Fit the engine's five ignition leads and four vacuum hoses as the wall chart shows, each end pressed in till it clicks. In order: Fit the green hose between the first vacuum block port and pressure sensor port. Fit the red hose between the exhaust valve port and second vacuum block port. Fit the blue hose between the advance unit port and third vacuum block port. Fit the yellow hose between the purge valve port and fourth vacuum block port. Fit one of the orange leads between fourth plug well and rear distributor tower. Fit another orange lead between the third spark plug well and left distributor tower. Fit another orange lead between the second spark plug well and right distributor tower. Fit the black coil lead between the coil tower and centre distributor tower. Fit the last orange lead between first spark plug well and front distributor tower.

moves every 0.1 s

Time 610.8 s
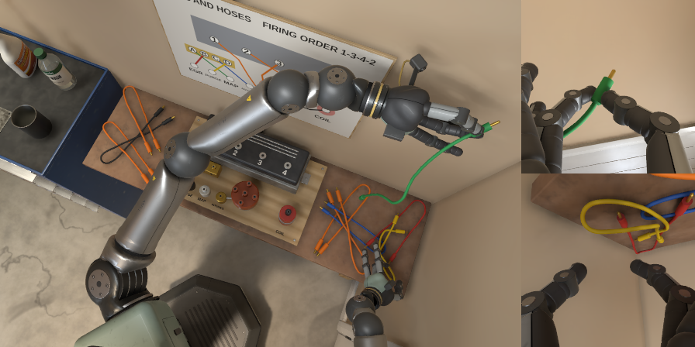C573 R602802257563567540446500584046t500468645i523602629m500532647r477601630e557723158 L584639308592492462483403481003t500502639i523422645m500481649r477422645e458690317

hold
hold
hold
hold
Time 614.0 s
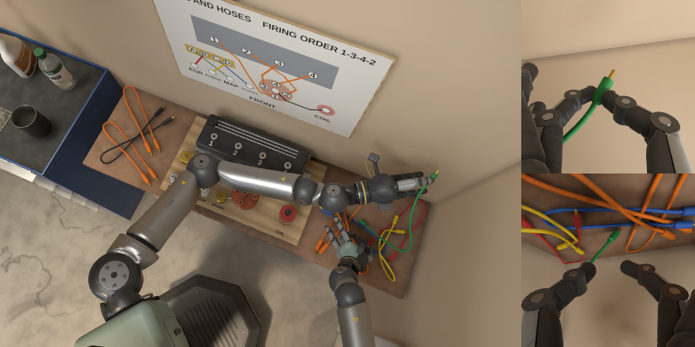C573 R578800284541574553421500561026t500478645i523602629m500521647r477600632e554720175 L602723311598483513485403481003t500502639i523422645m500481649r477422645e459746326

L499498499
hold
L499498499
hold
hold
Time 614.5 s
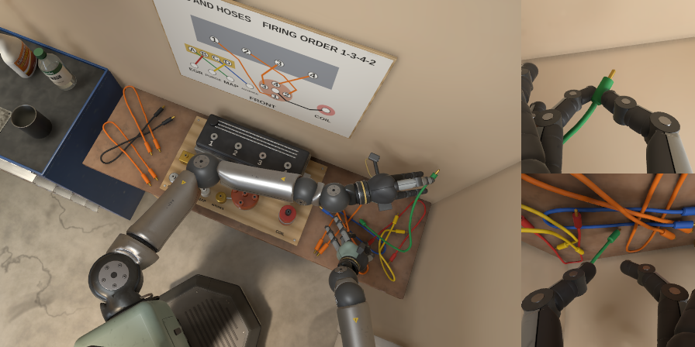C573 R578800284541574553421500561026t500478645i523602629m500521647r477600632e554720175 L602723311598483513485403481003t500502639i523422645m500481649r477422645e459746326

L499492499
L499487499
L499489498
hold
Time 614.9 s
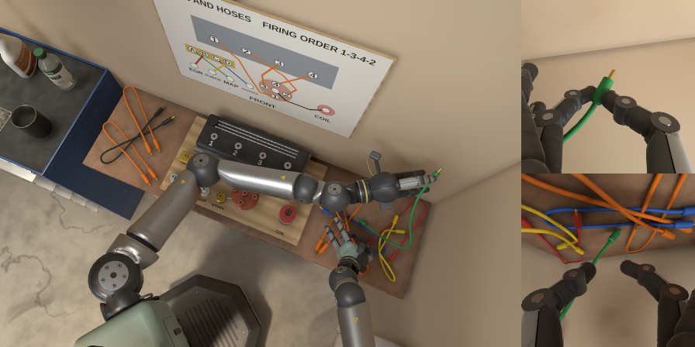C573 R578800283541574553421500561026t500478645i523602629m500521647r477600632e554720174 L602719311598483513485403481003t500502639i523422645m500481649r477422645e459744326

hold
hold
L499494499
L498489499
L498491499
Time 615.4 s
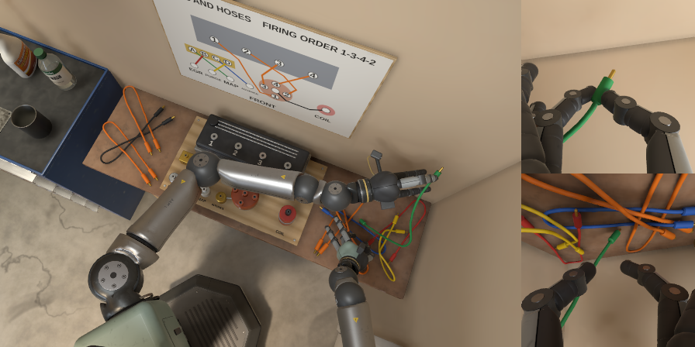C573 R578800284541574553421500561026t500478645i523602629m500521647r477600632e554720175 L602717311598482513485403481003t500502639i523422645m500481649r477422645e459743326

L499496499
hold
hold
R494510505507509505500
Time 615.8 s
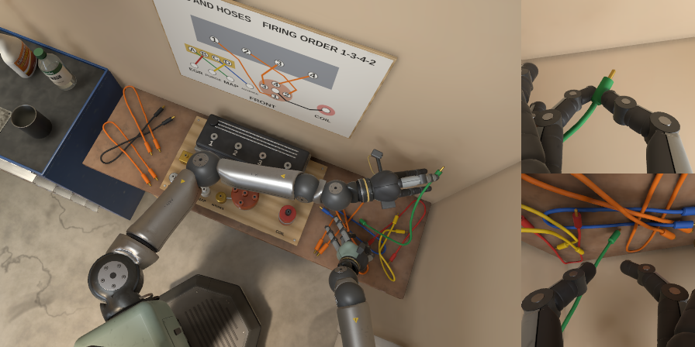C573 R578800284541574553421500561026t500478645i523602629m500521647r477600632e554720174 L602716311598483513485403481003t500502639i523422645m500481649r477422645e459743326

R489521512515519510500
R487526515520524513500
R488524515523526514500e497539507
R490525516524527515500
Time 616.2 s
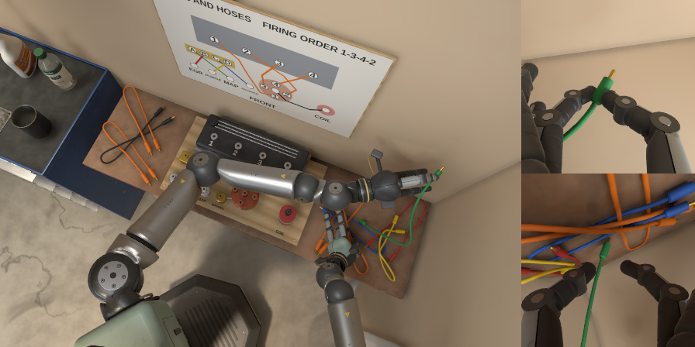C573 R573810290547567558447468579026t500478645i523602630m500521647r477600632e554735177 L602717311598483513485403481003t500502639i523422645m500481649r477422645e459743326

R495524516524525515500
R509519515519519512500
R523511513512511507500
R528504511506505503500e495506509
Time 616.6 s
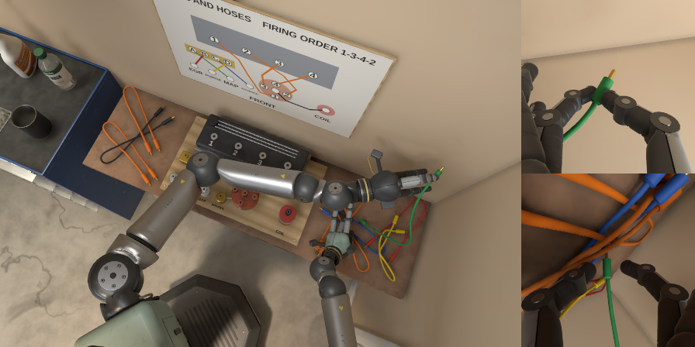C573 R577818297553559561478440577025t500478645i523602630m500521647r477600632e551749180 L602716311598483513485403481003t500502639i523422645m500481649r477422645e459743326

R526502507e496501510
R521500506e497499508
R517500504t500498500
R510499502
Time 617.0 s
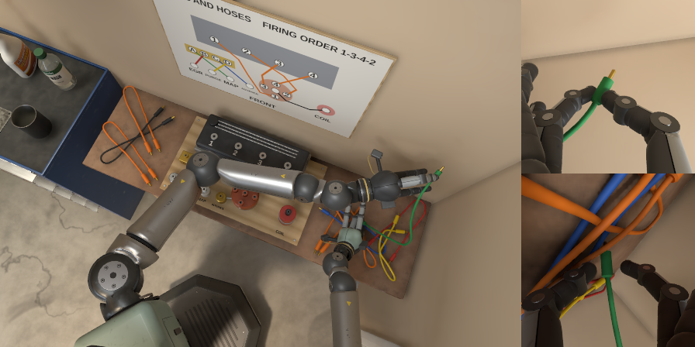C573 R587819300553559561480439577025t500478645i523602630m500521647r477600632e550749183 L602717311598483513485403481003t500502639i523422645m500481649r477422645e459743326

hold
hold
Rt500498501
hold
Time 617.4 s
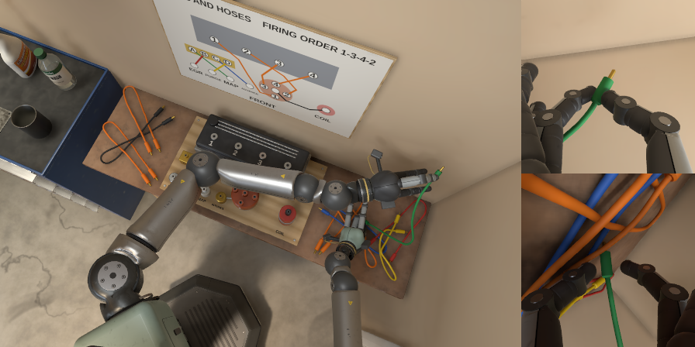C573 R588819300553559561480439577025t500478644i523602630m500521647r477600632e549749183 L602716311598483513485403481003t500502639i523422645m500481649r477422645e459743326

hold
R504500499499500499500t500497501
R508500500497500499500
hold
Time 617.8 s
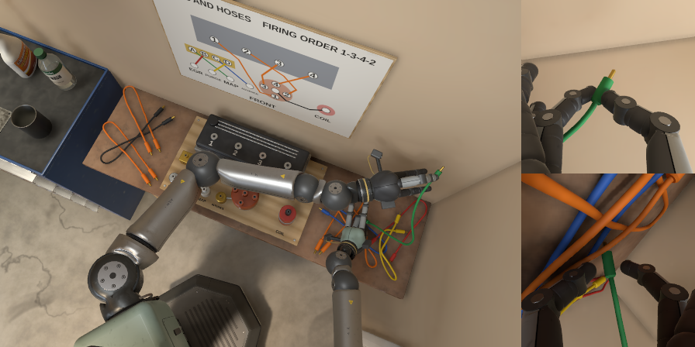C573 R589819300554559560479441578025t500478645i523602630m500521647r477600632e549749184 L602716311598483513485403481003t500502639i523422645m500481649r477422645e459743326

hold
hold
Rt500497501
Rt500500501m500498500r500503497
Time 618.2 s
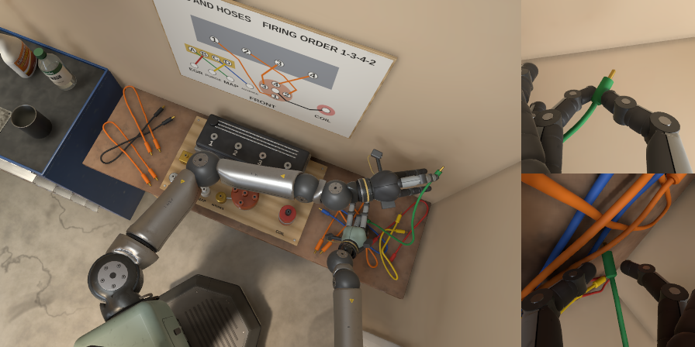C573 R590819300554560559479441578025t500478645i523602630m500521647r477600632e549748185 L602716311598483513485403481003t500502639i523422645m500481649r477422645e459743326

R501500499t500504501m500495500
Rt500504500m500495500
Rt500505500m500495500r500503497
Rt500505500m500494500
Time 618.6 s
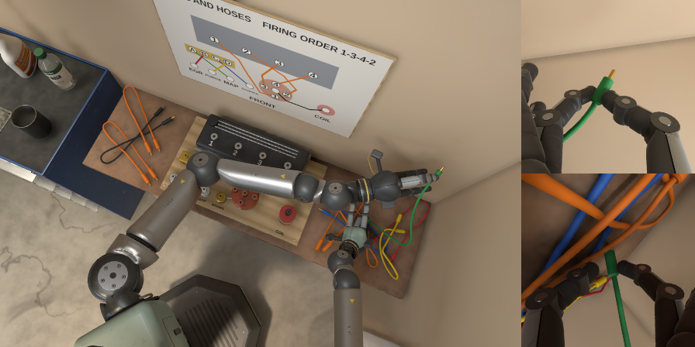C573 R590819300554560559479441578017t500482645i523602630m500516647r477599632e549748185 L602716311598483513485403481003t500502639i523422645m500481649r477422645e459743326

Rt500505500m500494500
Rt500505500m500494500
Rt500505500m500494500
Rt500505500m500494500
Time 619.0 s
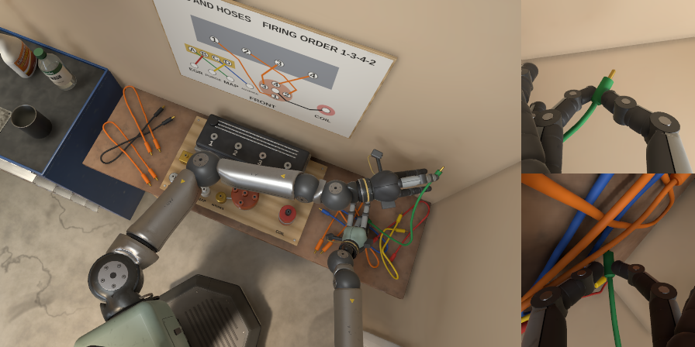C573 R590819300554560559479441578006t500487645i523602630m500510647r477599633e549748185 L602716311598483513485403481003t500502639i523422645m500481649r477422645e459743326

Rt500505500m500494500
Rt500505500m500494499
Rt500505500m500494499
Rt500505500m500494499
